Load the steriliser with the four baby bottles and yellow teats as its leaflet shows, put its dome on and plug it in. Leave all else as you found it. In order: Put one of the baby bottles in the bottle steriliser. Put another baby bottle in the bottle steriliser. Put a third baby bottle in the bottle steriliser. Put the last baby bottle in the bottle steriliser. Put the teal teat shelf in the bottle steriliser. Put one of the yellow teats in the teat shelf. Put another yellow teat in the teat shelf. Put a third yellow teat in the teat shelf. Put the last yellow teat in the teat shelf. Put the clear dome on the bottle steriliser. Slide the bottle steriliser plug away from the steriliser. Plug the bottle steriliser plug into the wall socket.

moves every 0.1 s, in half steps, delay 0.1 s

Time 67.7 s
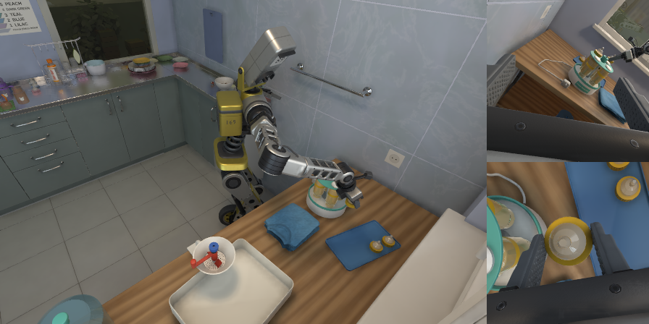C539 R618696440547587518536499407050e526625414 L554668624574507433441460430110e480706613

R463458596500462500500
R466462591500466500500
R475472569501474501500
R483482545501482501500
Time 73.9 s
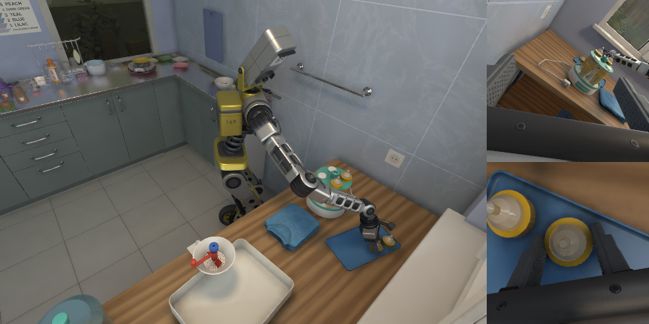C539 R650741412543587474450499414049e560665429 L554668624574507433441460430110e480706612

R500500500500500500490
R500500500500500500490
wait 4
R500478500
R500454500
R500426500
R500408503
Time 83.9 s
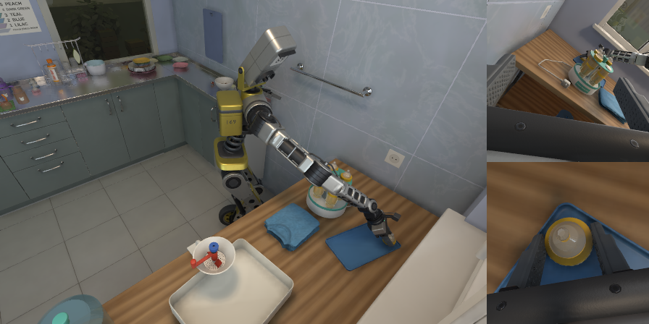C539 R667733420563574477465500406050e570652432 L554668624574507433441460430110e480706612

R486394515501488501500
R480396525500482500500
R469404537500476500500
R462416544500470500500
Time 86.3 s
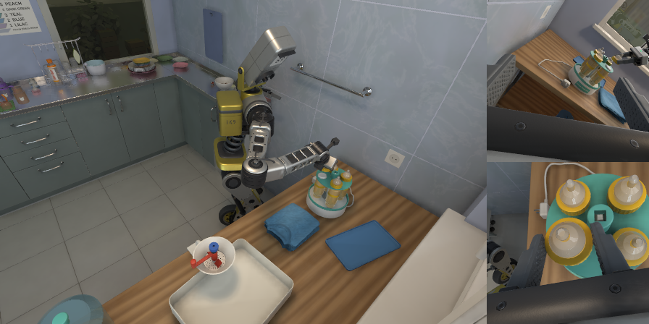C539 R597684479544574551576500435050e511640414 L554668624574507433441460430110e480706612

hold
hold
R499520501501498501500
R500538503
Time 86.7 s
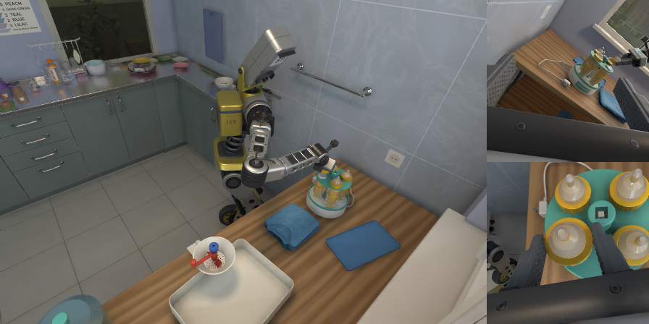C539 R597685479544574551576500435050e511639414 L554668624574507433441460430110e480706612

R501540501
R500534500
R500524500
R500516500500500500510
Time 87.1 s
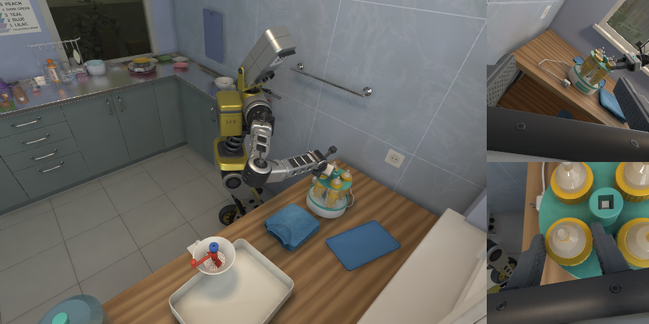C539 R597694479543574552577501436050e513638414 L554668624574507433441460430110e480706612

R500508500500500500508
hold
R500500500
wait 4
R500480500e492506500
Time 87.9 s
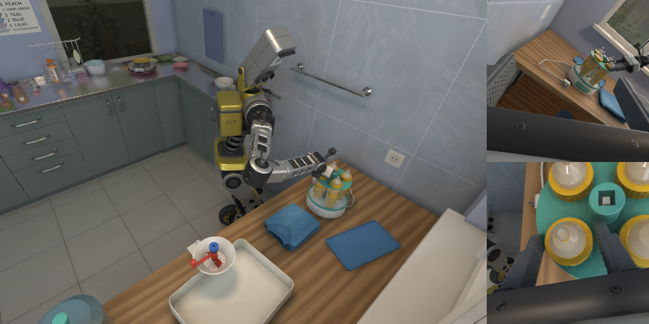C539 R597695479543574552577501436058e514638414 L554668624574507433441460430110e480706612

R501456499500502500500e487510502
R504430493500506500500e485506502
R511418483501510501500e492508503
R524438465500522503500
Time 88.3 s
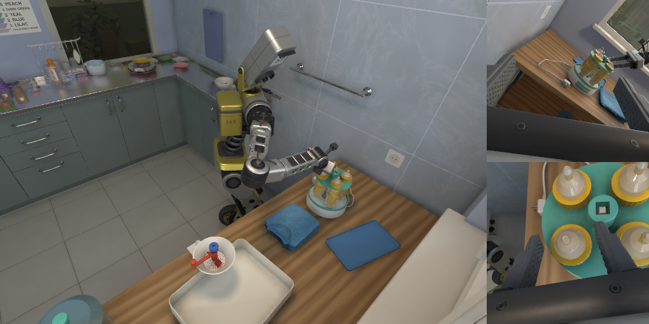C539 R598686478544574551575500434058e511640414 L554667624574507433441460430110e480706612

R536466449500532506500
R540482442500536506500
R540488442500536506500
R540490442499538504500
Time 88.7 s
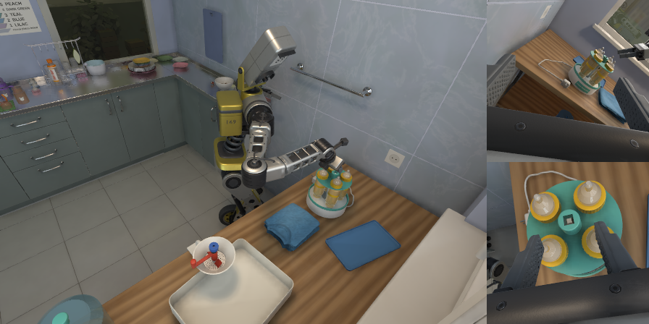C539 R604677469551575542560503420058e511640414 L554668624574507433441460430110e480706612

R539490440499538504500
R538488440500536503500
R539488440500536503500
R536490440500536506500e525500499
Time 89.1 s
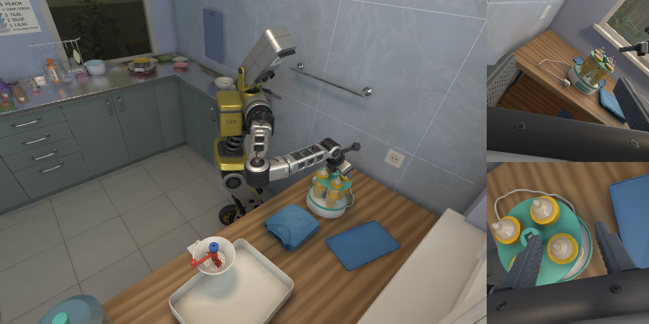C539 R613674456558577527536505407058e514638414 L554668624574507433441460430110e480706612

R536488440500538506500e528504499
R536488440499538504500
R537488442499536504500
R536490440499536504500
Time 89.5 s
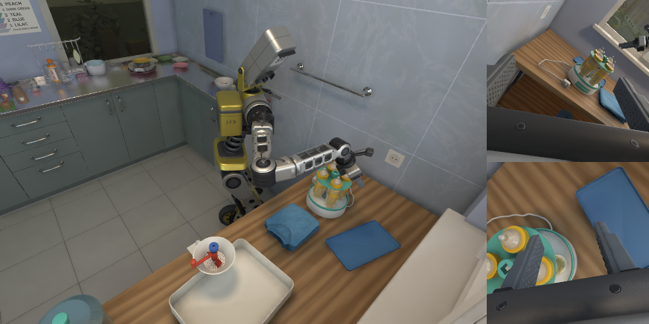C539 R620672443560579510509506401058e520638413 L554668624574507433441460430110e480706612

R536490440499538504500
R534490442500538506500
R534488442500536506500
R533488441499536504500
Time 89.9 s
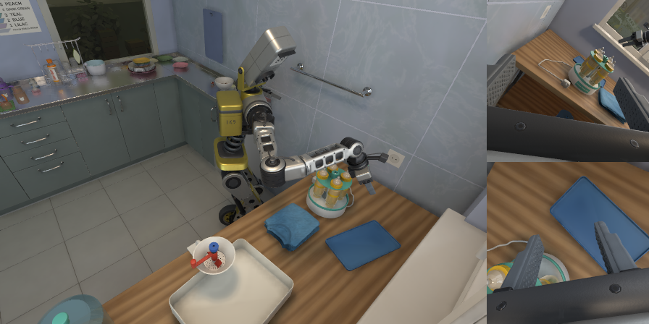C539 R629669429557582492478506403058e531637414 L554668624574507433441460430110e480706612

R533488441499538504500
R533488441499538504500
R533488441499536504500
R533488441500536506500
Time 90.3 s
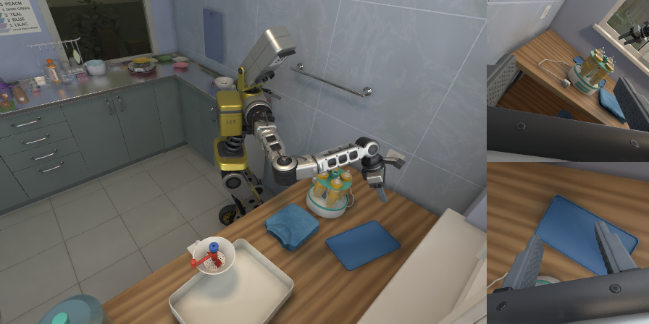C539 R636667416549584478452504412058e541636415 L554668624574507433441460430110e480706612

R533488443500536506497
R533488443499536504500
R530488444497536506500
R529490448499534504500e561484529
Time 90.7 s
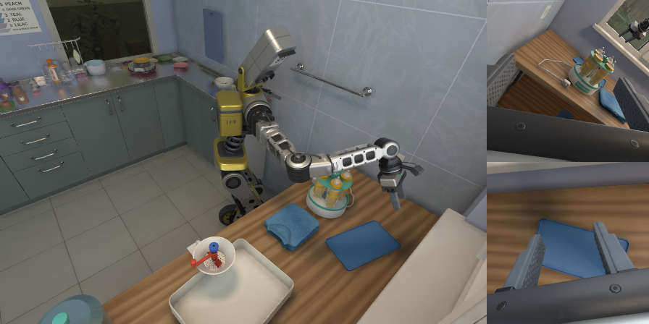C539 R643664403538586466431502428055e554635420 L554668624574507433441460430110e480706612

R526490454497530503500
R517490467499522501500
R509496481499512501500
R505498491
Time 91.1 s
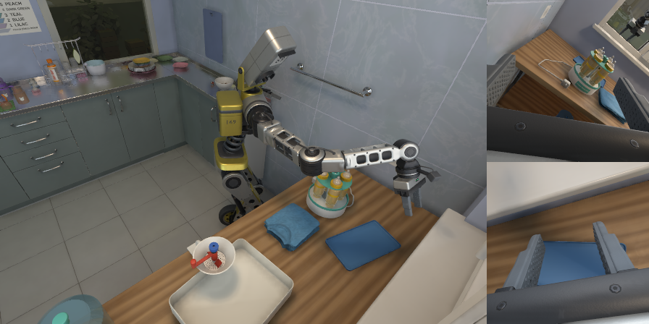C539 R647663395529587459419500442055e562633424 L554668624574507433441460430110e480706612

R503500497500502500500
hold
hold
hold
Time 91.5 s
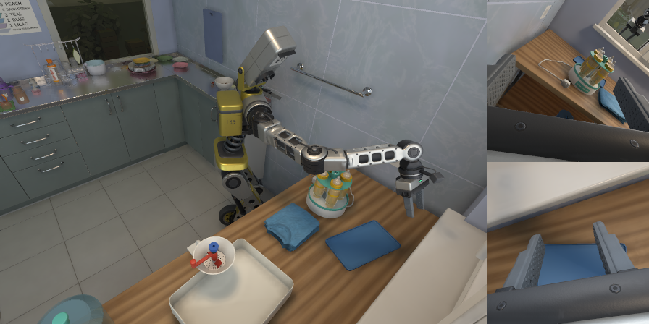C539 R648662394528587459417500444055e563632425 L554668624574507433441460430110e480706612

B493500506
B481500516
B467499528
R496496502 B456498538
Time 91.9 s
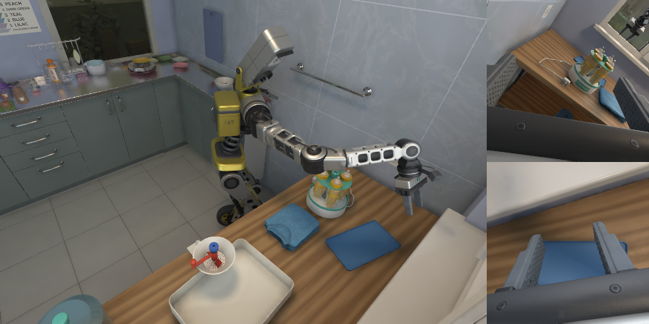C539 R647663400529587460420500440055e561632426 L543668625577507436444460428110e470706610

L497500500 B447498546
R501498501 L497500500 B441498552
B437497555
B436496556
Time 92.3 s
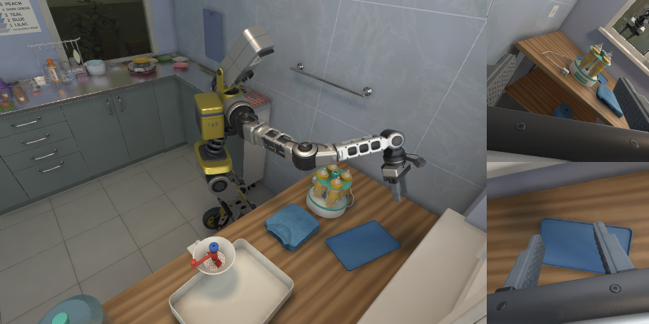C539 R643662418535587465430500429055e554632431 L505668625586507449455460420110e436706599

R499502498 B439497553
B445498548
B454498541
B465498532
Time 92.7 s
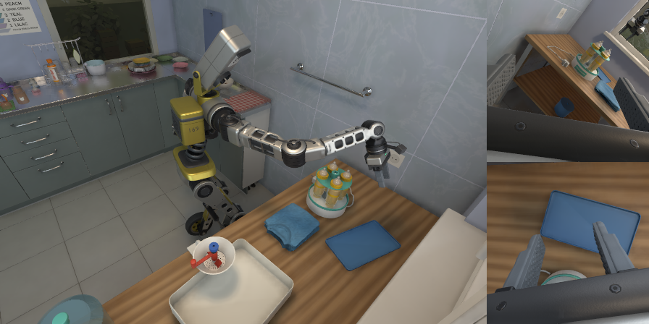C539 R636662432540587470439500420055e547632434 L473668620592507460466460415110e411706586

B477499521
R502502499 B490500509
R501502497 L505500502 B497500498
L504500500 B497500488
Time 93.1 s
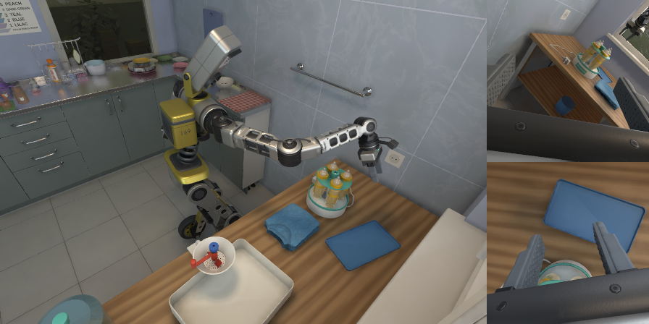C539 R633662437541587472443500418055e543632434 L461668616593507465470460413110e397706578

B492500479
R496498497 B488501471
L500500500 B485501463
R499500498 B482501455
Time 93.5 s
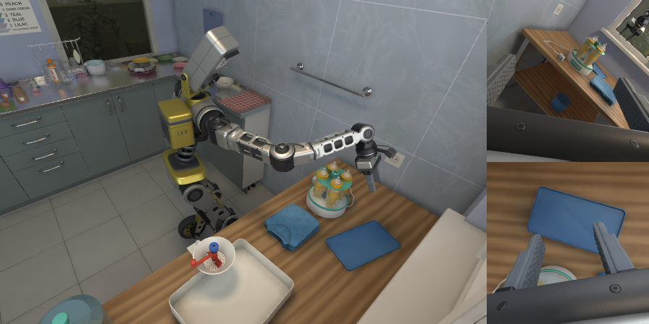C539 R624662423539587469438500421055e536632428 L465667613591507459465460415110e398706579

B479501447
R498498497 B476501441
B474501435
R499500498 L500500500 B472502430
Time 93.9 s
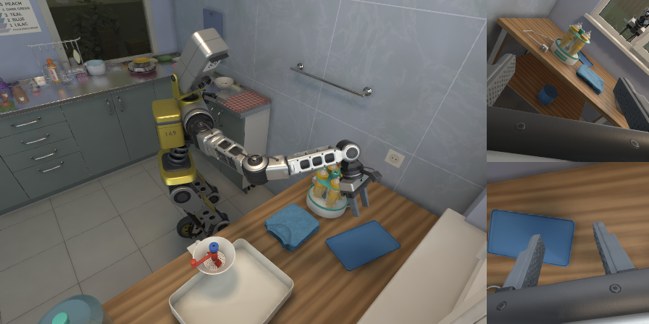C539 R593662385532587462424500434055e505632406 L472668603581507442449460424110e401706582

R499500498 B470502425
B469502422
B469502419
R500500500 L500500500 B468503418
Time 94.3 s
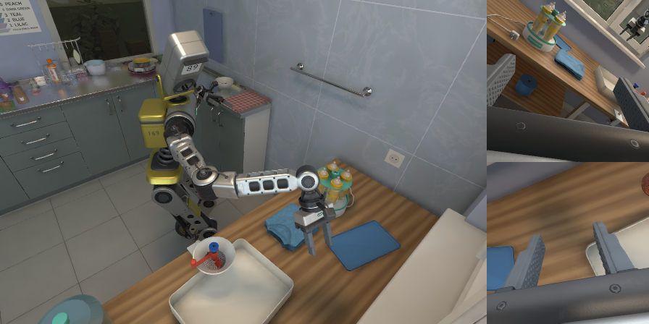C539 R546662349523587456411500454055e465632389 L479668588566507425433460437110e405706585

L500500500 B467503417
B467503417
B468502418
B469502420
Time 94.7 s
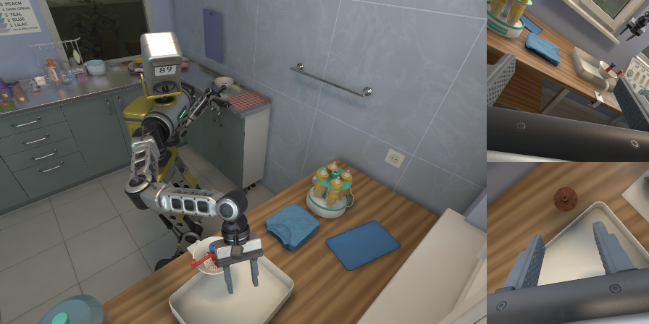C539 R495662326513587452403500474055e431632383 L482667574548507413421460453110e408706587

B470502424
B472502428
B474502433
B476501438
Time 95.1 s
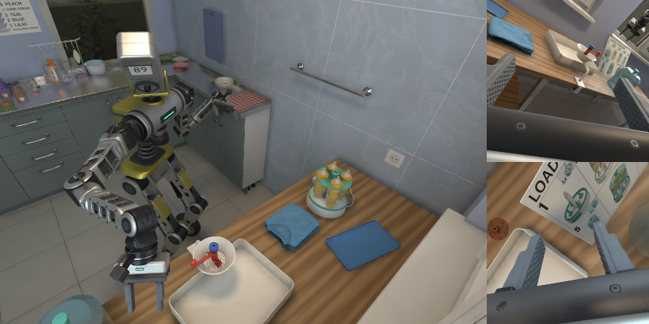C539 R439662314502587450400500496055e388632384 L482667559527507404413460472110e412706588

R502500500 B478501444
B481501452
B484501460
R504500500 B487500467
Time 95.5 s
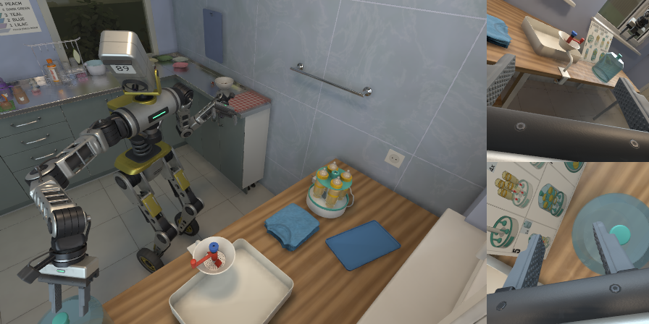C539 R399662314494587451401500512055e358632392 L479667549512507401409460486110e416706588

L500500502 B491500475
R502500500 B494500485
R506500502 B497500494
hold
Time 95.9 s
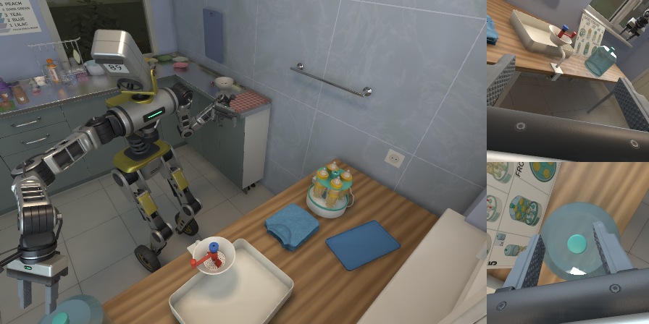C539 R383662315491587451402500518055e344632397 L478667545506507400409460492110e417706588

hold
hold
R498500500
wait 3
E501494
E504474
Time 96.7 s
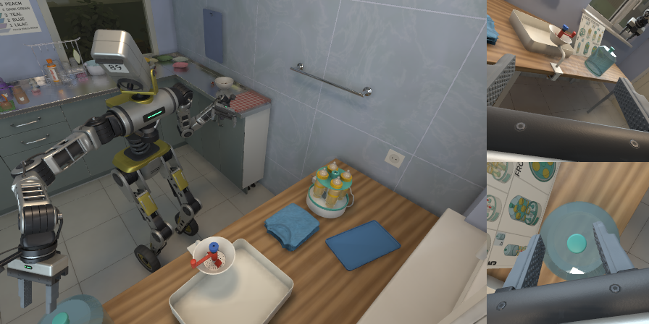C539 R383662315491587451402500518055e344632397 L478667545506507400409460492110e417706588

E509450
E512436
E510445
hold
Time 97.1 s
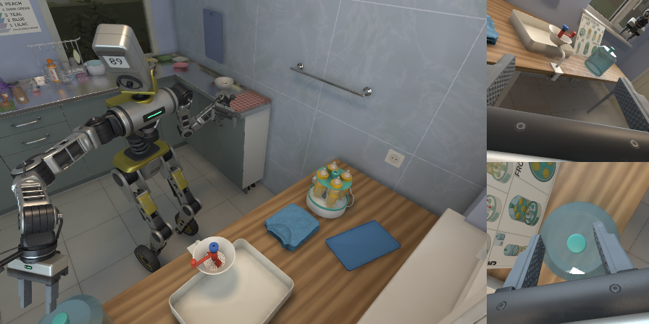C539 R383662315491587451402500518055e344632397 L478667545506507400409460492110e417706588

hold
hold
hold
hold
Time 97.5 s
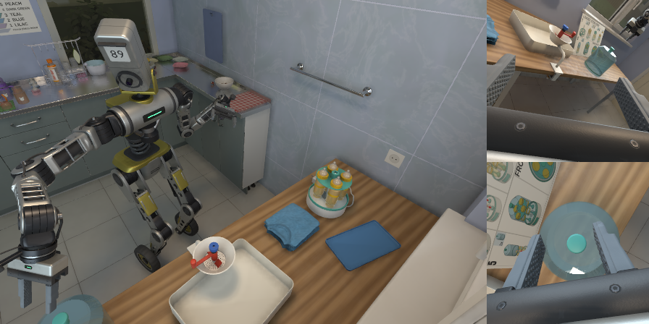C539 R383662315491587451402500518055e344632397 L478667545506507400409460492110e417706588

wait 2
R500522504
R500546508
R498566508500502500500
R500574506
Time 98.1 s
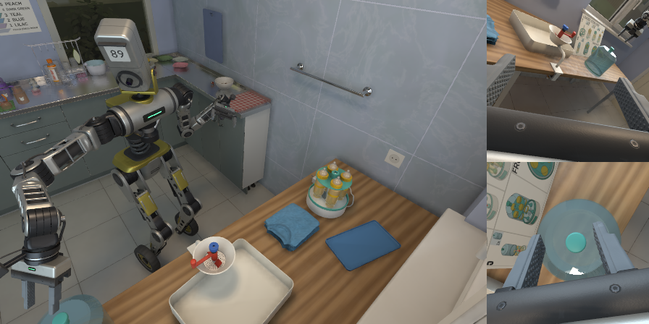C539 R383667316491587451402500518055e342634397 L478668545506507400409460492110e417706588

R500576504
R500574502
R500566500
R500556500
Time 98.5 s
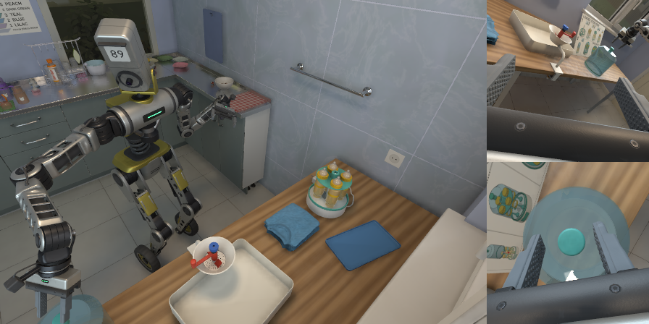C539 R383685317490587451402500519055e340639398 L478667545506507400409460492110e417706588

R500540500
R500522502
R500508502
R500502500
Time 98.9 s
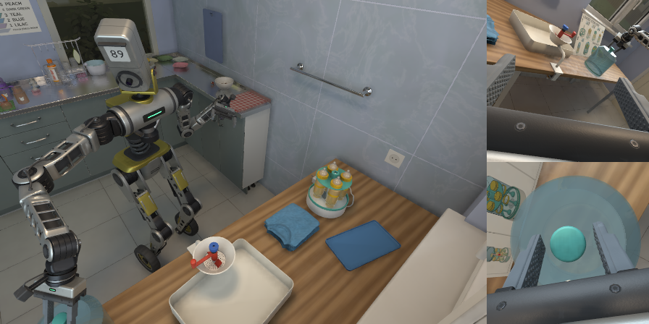C539 R383692317490587451402500519055e340640398 L478667545506507400409460492110e417706588

hold
R500500500500500500460
R500500500500500500460
R500500500500500500465
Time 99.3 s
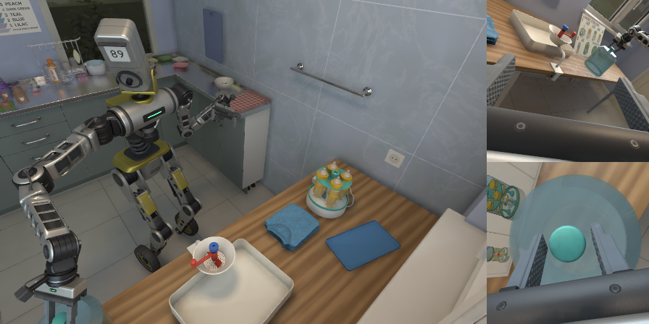C539 R383692317490587451402500519035e340640398 L478667545506507400409460492110e417706588

hold
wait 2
R506476504500498500500
R514450508500494500500
R530422514498488500500
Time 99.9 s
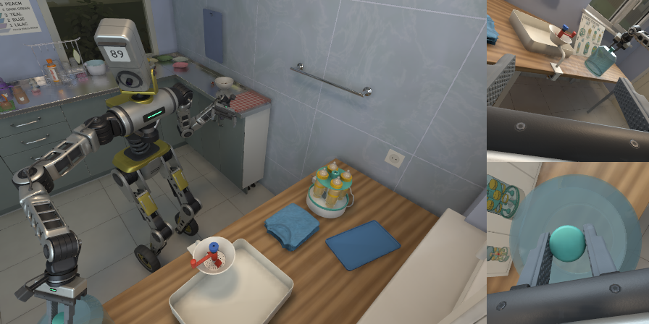C539 R384689318491587451402500518035e340639398 L478667545506507400409460492110e417706588

R542410520498482500500
R552406525500480500500
R556408527500478498500
R558410529500478498500
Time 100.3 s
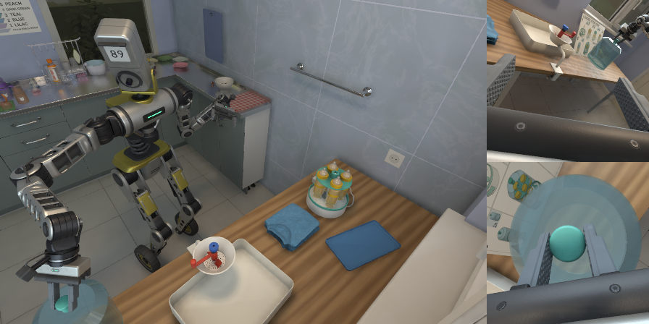C539 R393671322497587450400499505035e342635397 L478667545506507400409460492110e417706588

R556410529498478500500e526470496
R558412529498478500500
R558412529500476500500
R558412529500476500500
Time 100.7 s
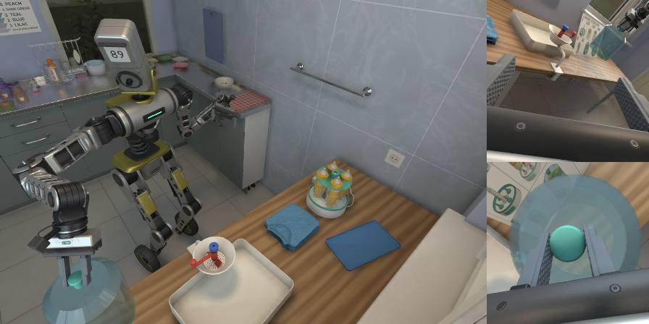C539 R404654327504587450400500490035e347630396 L478668545506507400409460492110e417706588

R558412529500478498500
R554416529500480498500
R548424527498480500500
R536444518498486500500
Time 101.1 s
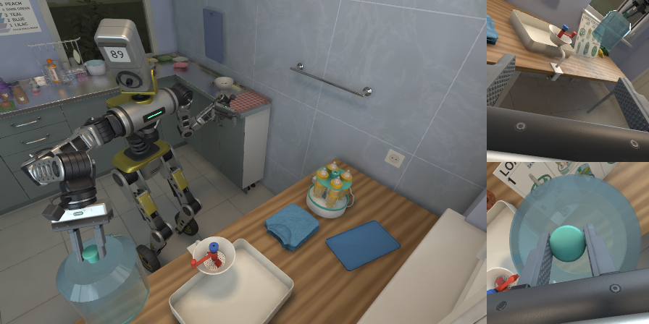C539 R417634334514587453404500472035e359621397 L478667545506507400409460492110e417706588

R522464512500492500500
R510482506500496500500
hold
hold
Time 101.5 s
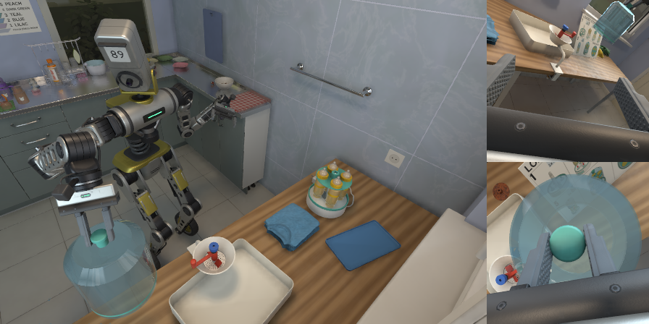C539 R421627337516587453406500467035e362619397 L478667545506507400409460492110e417706588

hold
B500500503
B500500511
B500500522
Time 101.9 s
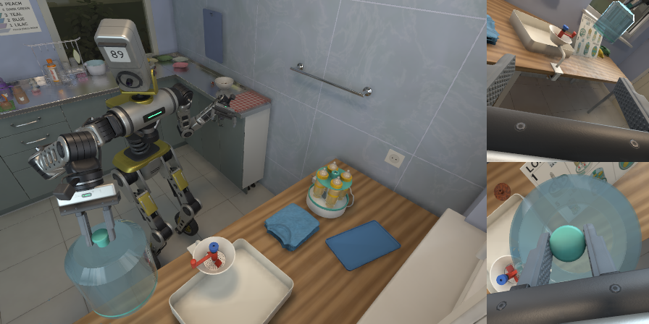C539 R422627337517587453406500466035e363619397 L478667545506507400409460491110e417706588

B500500534
R504498502 L500500502 B500500546
B500500556
B500500563
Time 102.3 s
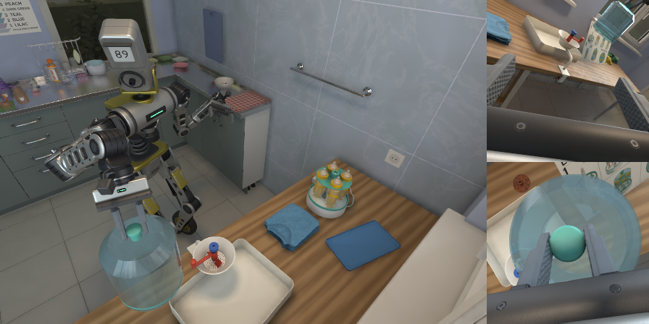C539 R443627343522587455410500455035e375619396 L474667556517507402410460481110e411706591

R502498500 L500500502 B500500569
B500500575
R501498502 B500500578
B500500579
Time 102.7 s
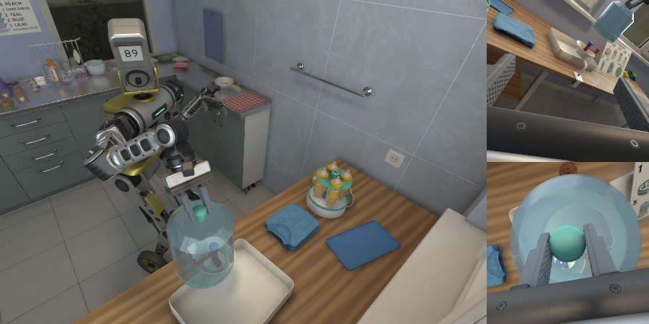C539 R485627363532587462424500435035e408619399 L463667577541507409417460460110e392706597

B500500578
B500500575
B500500570
B500500564
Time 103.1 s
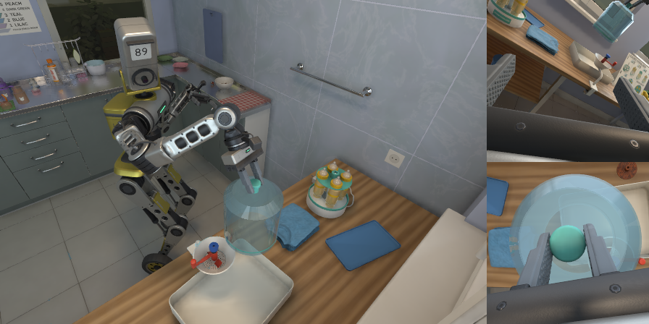C539 R518627390540587470440500420035e435619408 L449667594560507420428460443110e375706597

R498498499 B500500556
B500500547
R497498497 B500500536
B500500524
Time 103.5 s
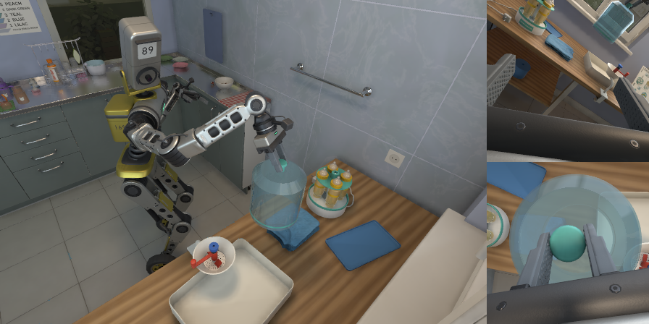C539 R534627409543587475451500413035e449619415 L439667603570507429437460434110e366706595

R497498497 L501500499 B500500512
R497498497 B504500507
L501500499 B515500512
B529500523
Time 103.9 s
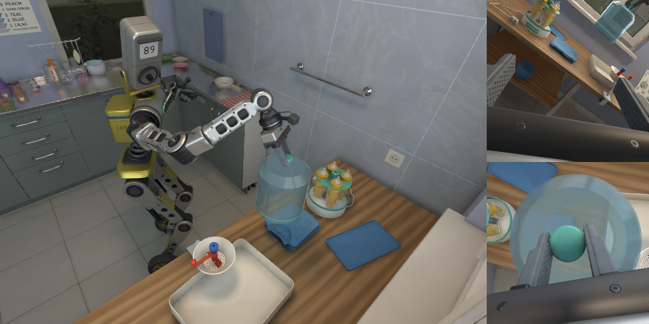C539 R539627414545587477455500411035e454619418 L436667605573507432439460431110e363706595

R509502506 B543501534
L503502503 B553502543
B559503548
B561503550
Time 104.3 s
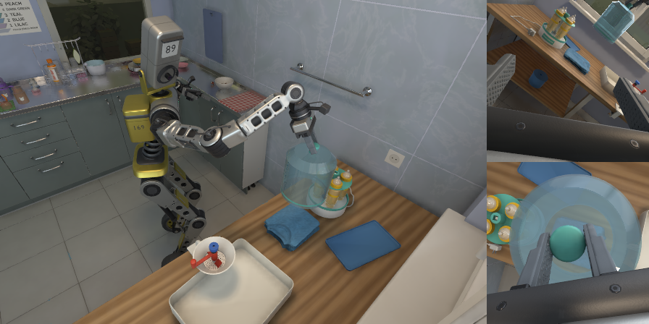C539 R569627436547587482465500406035e480619428 L446667614580507440447460425110e372706595

R500498503 B560503549
R498498501 B554502545
L497500499 B545502538
B533501528
